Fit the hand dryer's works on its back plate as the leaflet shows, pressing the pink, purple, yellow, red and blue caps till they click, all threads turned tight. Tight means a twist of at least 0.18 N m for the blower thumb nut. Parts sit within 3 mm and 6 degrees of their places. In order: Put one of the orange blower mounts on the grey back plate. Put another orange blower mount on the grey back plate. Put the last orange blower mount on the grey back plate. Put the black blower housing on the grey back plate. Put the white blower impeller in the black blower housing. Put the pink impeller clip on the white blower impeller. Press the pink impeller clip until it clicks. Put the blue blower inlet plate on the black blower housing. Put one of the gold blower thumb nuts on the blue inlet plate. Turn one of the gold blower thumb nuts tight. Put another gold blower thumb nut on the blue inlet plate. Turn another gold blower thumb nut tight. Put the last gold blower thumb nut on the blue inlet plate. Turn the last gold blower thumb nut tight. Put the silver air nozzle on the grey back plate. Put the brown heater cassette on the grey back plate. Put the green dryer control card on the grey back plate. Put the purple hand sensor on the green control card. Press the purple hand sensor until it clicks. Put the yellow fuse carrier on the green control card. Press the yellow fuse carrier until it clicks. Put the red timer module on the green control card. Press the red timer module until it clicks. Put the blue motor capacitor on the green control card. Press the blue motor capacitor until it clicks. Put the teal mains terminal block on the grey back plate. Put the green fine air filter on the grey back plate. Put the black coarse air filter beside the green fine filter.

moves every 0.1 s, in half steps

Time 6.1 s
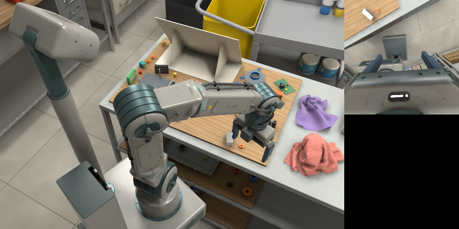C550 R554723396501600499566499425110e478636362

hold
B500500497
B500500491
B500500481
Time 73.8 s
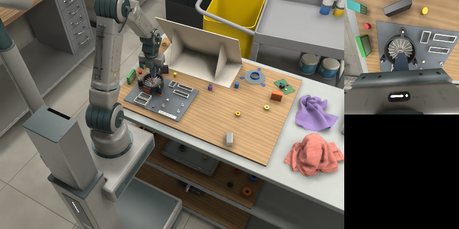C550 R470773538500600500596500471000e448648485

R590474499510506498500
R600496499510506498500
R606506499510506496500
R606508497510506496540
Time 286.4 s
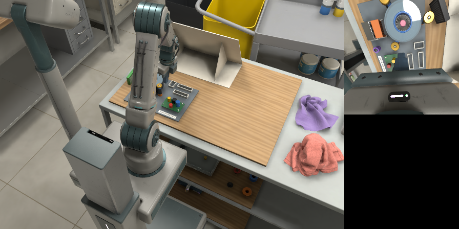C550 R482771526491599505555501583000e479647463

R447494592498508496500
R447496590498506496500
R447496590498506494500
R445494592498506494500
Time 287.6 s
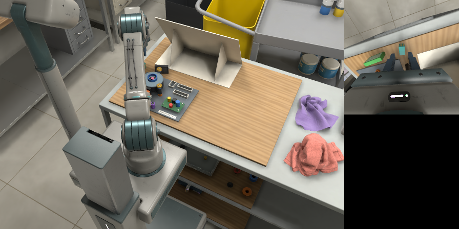C550 R451778576500600499566501575036e459679499

R500526500
R500508500
hold
hold
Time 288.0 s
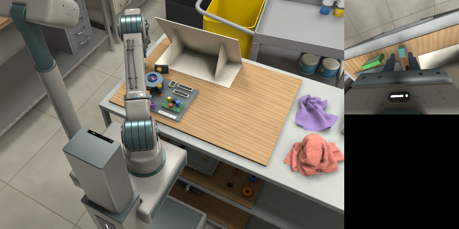C550 R451782577500600500567500575036e458680500

R502512498
R504526498500498500500
R502532500
R500528500
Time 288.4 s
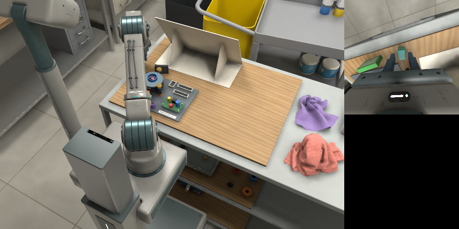C550 R451786576500600500566500575036e459682501

R500524500
R500522498
R502514500
hold
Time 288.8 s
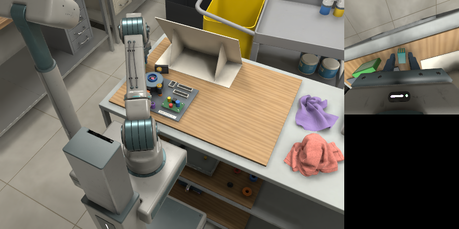C550 R452791576500600500566500575036e459685502

hold
R500498500500500500474
hold
hold
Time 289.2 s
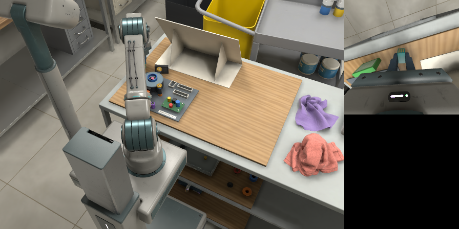C550 R452791576500600500566500575019e459685502

hold
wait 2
R500474498500502500500
R504444496500504500500
R516420484500514500500
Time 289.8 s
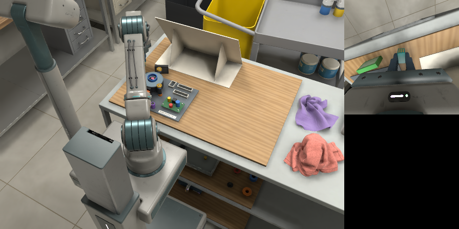C550 R452785576500600500567500574019e459681500

R529414471500528500500
R547424455500546500500
R562444440500562500500
R574470430498570500500
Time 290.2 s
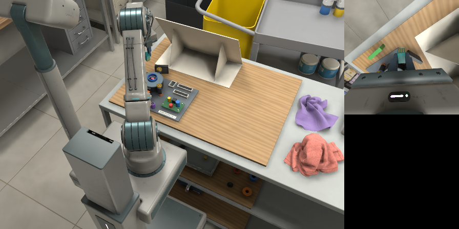C550 R461769567500600501587499548019e461667490

R578490426498574500500
R578498426498576502500e507462460
R578502424500576502500
R576512426500576500500
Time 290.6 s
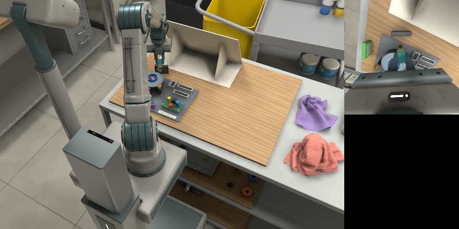C550 R476768553499600500600501501019e464658481

R572526432498570500500
R553546450498550500500
R531562471498530500500
R514558488500514498500
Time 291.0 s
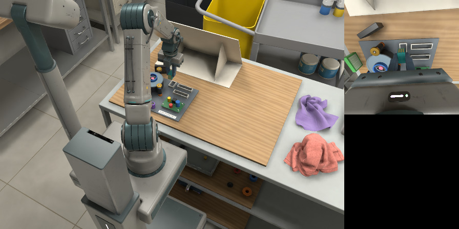C550 R490776540499600500590501457019e467658481

R504542496
R500518498
hold
R500500500
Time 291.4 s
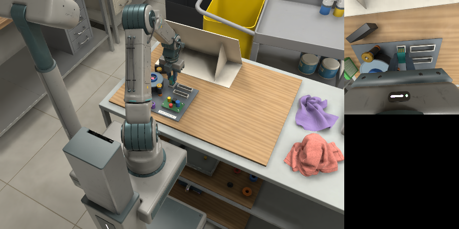C550 R491783539500600500589500454019e467660483

hold
hold
R500506500
R500514500
R500518502
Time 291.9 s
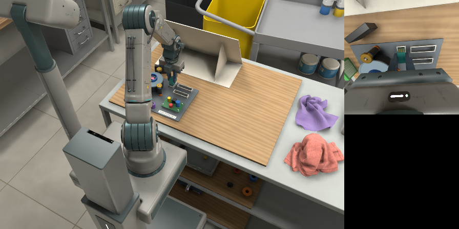C550 R491785539500600500589500454019e467661484

R500518502
R500516500
R500516498
hold
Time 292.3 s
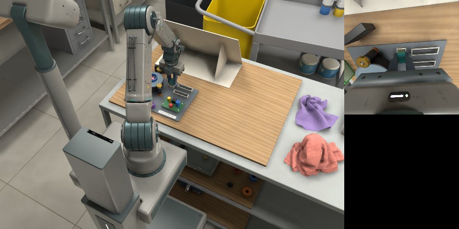C550 R491788539500600500589500454019e468663486

R500502500
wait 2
R500502500500500502510
R500502500500500502509
R500502500500500500500
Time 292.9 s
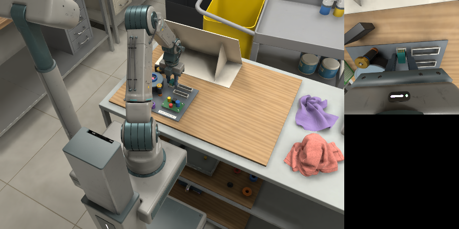C550 R491789539499600500589501454028e468663486

hold
R500484500
R500458500
R488432504500510500500
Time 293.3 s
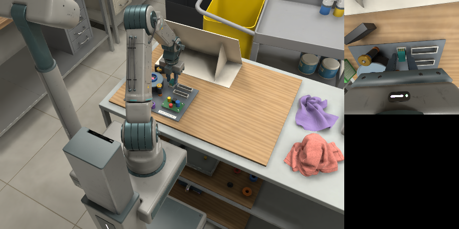C550 R491785539499600500589501454028e468661484

R466418509500528500500
R438428516500550500500
R415456523500572500500
R401482527498584500500
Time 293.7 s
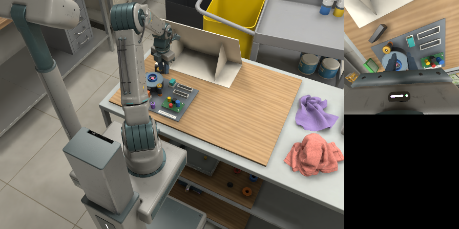C550 R478770542499600501566501425028e457655478

R395498529498588500500
R395502527500590500540e412524505
R395502527500590498540e412528503
R397506527500588498540e418532502
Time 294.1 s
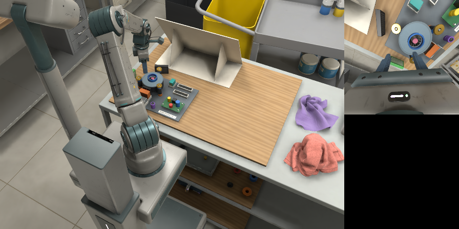C550 R458770547500600500514500401061e439660478

R401512527500586500500
R423524520500566502500
R460540509500534500500
R490538502500512500500
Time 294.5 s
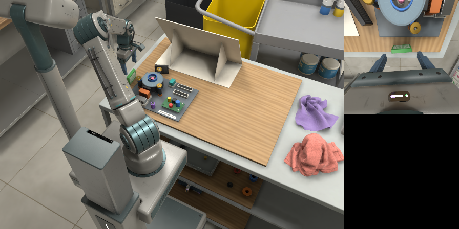C550 R439776552501600499459499409085e426668480

hold
R502504500
hold
hold
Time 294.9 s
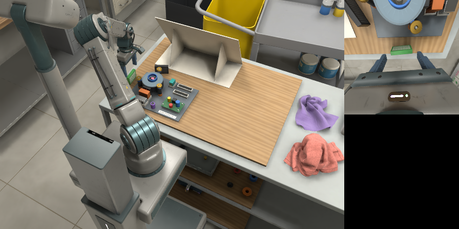C550 R439778552500600499458500409085e426669481

R502514500
R502528500500498500500
R502534500
R502532500502498500500
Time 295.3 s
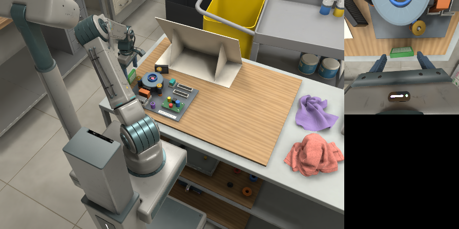C550 R439783552500600499459499409085e426672483

R500530500
R500528500
R500516500
hold
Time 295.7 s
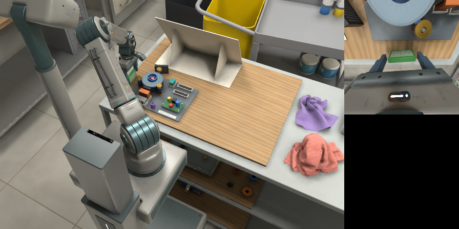C550 R439789552500600500459500409085e426674485

hold
R500500500500500500473
hold
hold
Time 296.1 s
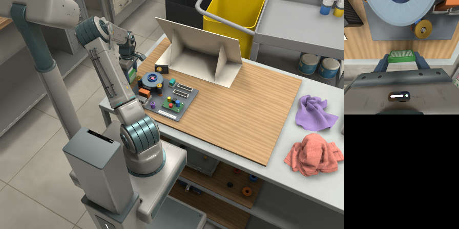C550 R439789552500600500459500409069e426674485

hold
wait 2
R502472500
R508442498
R522418491
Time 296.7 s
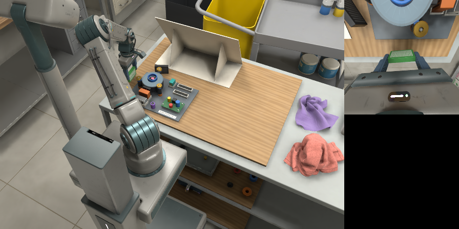C550 R440783552500600500459500409069e426671483

R540410485
R561416476498494500500
R577430468498484500500
R589456463500464500500e551456472
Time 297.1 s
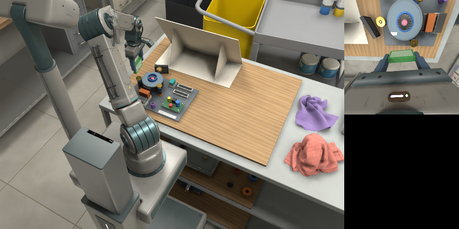C550 R452765548500600500465500406069e435659475

R595480455500446500500e557464478
R597502451498428500500e564470486
R597518449498418500500
R595526449500412500500
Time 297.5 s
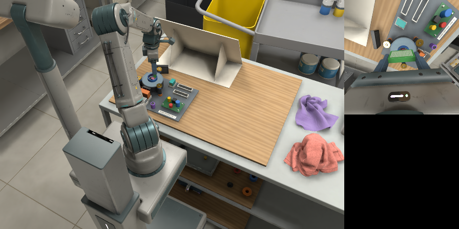C550 R473764537500600500515500401069e448652472

R593528449500410500500
R593526449500410500500
R589528451500414500500
R575538458500428498500
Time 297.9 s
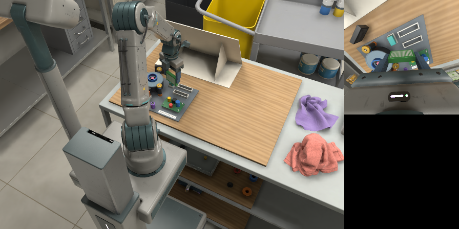C550 R493770527500600500573500432069e464650471

R555548468500446498500
R530548485500470500500
R510538496
R500520498
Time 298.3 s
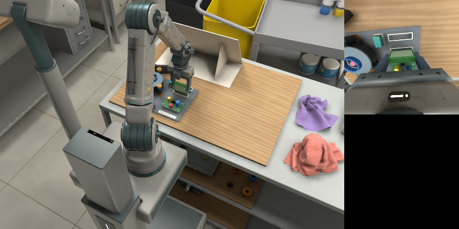C550 R501780523500600500588500453069e472653475

hold
R500500500
hold
hold
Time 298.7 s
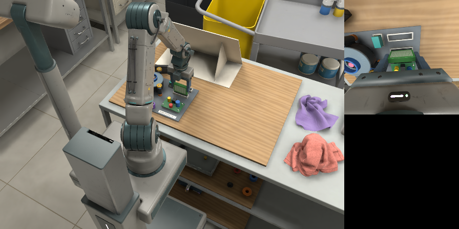C550 R501781522500600500588500453069e472653475

R500506500
R500514500
R500518502
R500516500
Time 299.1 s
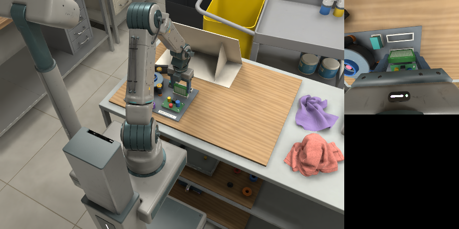C550 R501784523500600500588500453069e473655477

R500516500
R500516500
R500510500500500498500
hold
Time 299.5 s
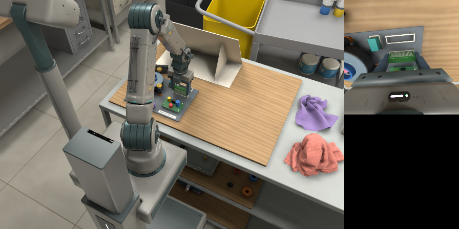C550 R501786523500600500588500453069e473656479

hold
R500502500500500500510
R500502500500500500509
hold
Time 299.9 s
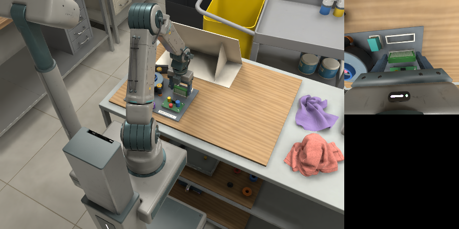C550 R501787523500600500588500453079e473656479

hold
R502496500
R500476500
R498452502
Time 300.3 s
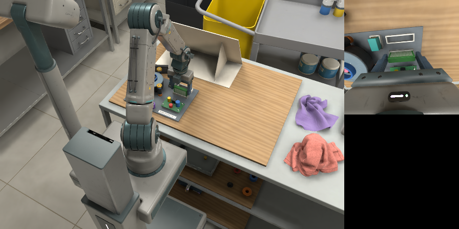C550 R501785523500600500588500453078e473655477

R489434518500496500500
R479432539500490500500
R466454563500482500500
R456482579498476500500
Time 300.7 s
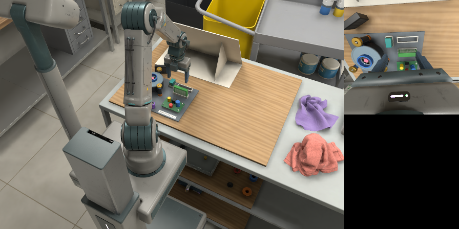C550 R496772531501600501591500459078e469652473

R451496589498474500500e477532543
R451498589500476500508e477536545
R451496587500476502500e481538543
R451500587500474502500e485540544
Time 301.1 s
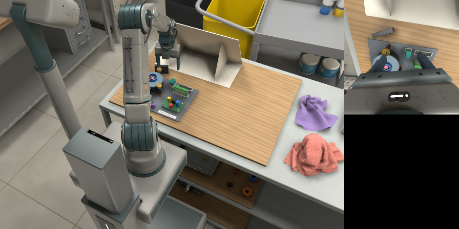C550 R485771550500600499597500477086e464659483

R454508585502476500500
R458518575502480500500
R475530545500488500500
R492538516
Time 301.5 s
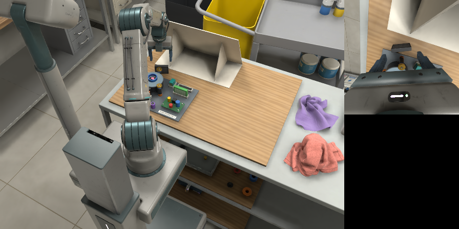C550 R477775565500600499600500492086e462669492

R500526500
R500508498
hold
hold
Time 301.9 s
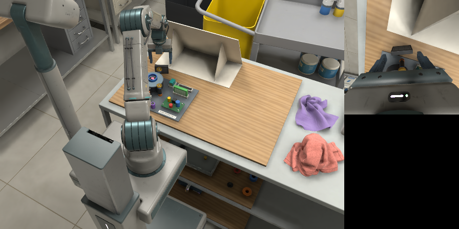C550 R477778565500600500600500492086e462671493

R500516500
R500530500
R500534500
R502532500
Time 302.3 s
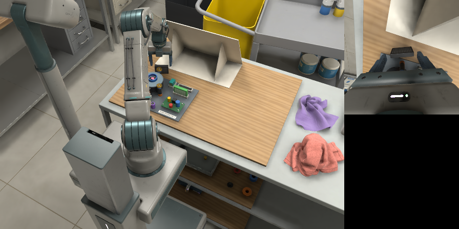C550 R477783565500600500600500492086e462673495

R502530500
R500526500
R500516500
hold
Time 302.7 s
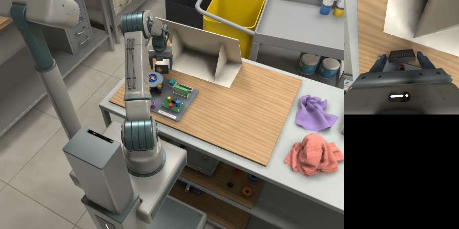C550 R477789565500600500600500492086e462676497

hold
R500498500502500500473
hold
hold
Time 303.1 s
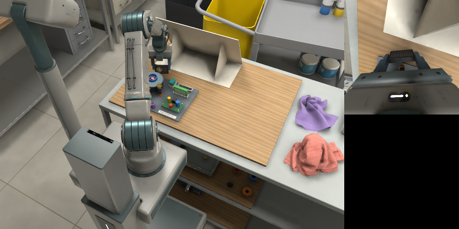C550 R477788565500600500600500492069e462675497

R500500500
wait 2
R502476500
R508454498500502500500
R534446485500508500500
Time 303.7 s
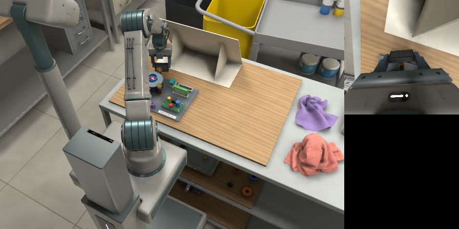C550 R477784565500600501600500491069e463673495

R563454474498516500500
R581468460498522500500
R580482448500526500500
R572486434500528500500
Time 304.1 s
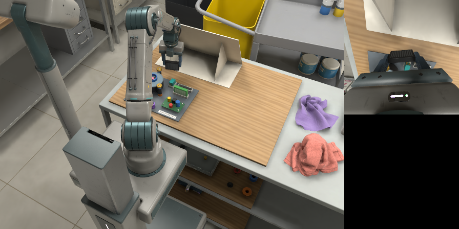C550 R493776557500600500597500476069e469666489

R564484422500528500500
R550484415500526500500
R537490413498524500500
R524508427498518500500
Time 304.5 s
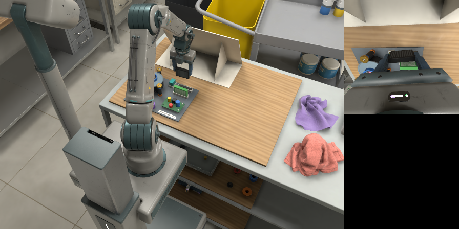C550 R505773539500600500590500457069e473657480

R513528450498512500500
R505536476e498508510
R502532494500502498500
R500520500
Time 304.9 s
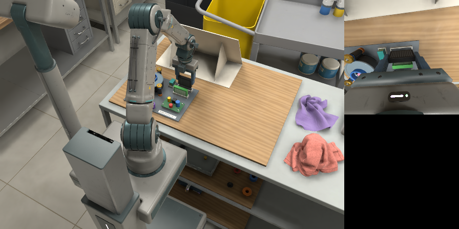C550 R506780532500600499588499452069e473658481

R500506500
hold
hold
R498506500500500502500
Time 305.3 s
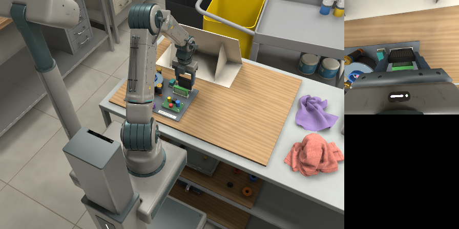C550 R506781532501600500588499452069e473658481

R498514500
R500518500
R500518500
R502518500
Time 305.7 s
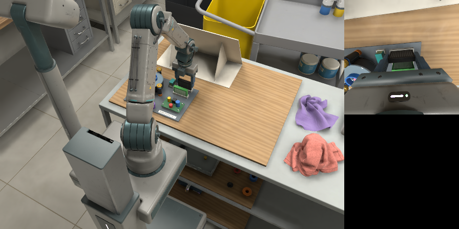C550 R506785532500600500588500452069e474660483

R502516500
R500508500
hold
hold
R500502500500500500510
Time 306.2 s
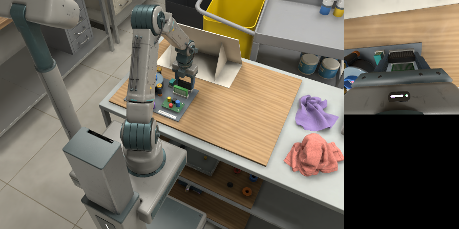C550 R506786532500600500588500452069e475661484

R500502500500500500509
hold
hold
R500496500
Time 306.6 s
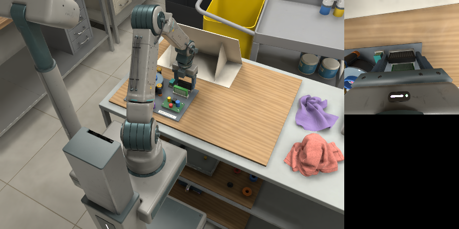C550 R506787532500600500588500452078e475661484

R500478500
R500456498
R496432488
R491422476
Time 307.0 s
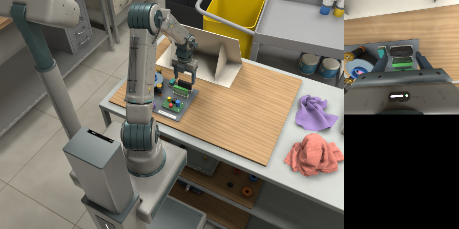C550 R506775531500600500588500452078e473656479

R485426454
R478436437
R476442431
R478446435500500502532
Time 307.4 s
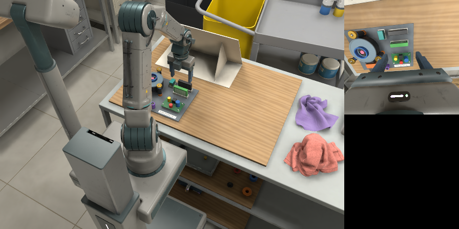C550 R502763519500600500588500452078e469645462

R482458448
R487472464
R493486482
hold
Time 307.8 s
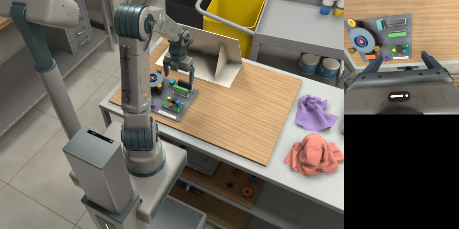C550 R499756511500600501588500452110e468640451

hold
hold
hold
hold
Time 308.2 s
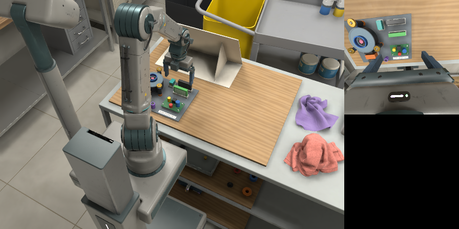C550 R499756511500600500588500452110e468640451

hold
hold
hold
hold
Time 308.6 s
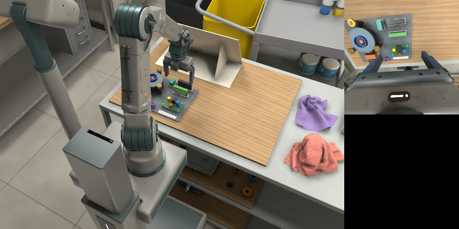C550 R499756511500600500588500452110e468640451

done
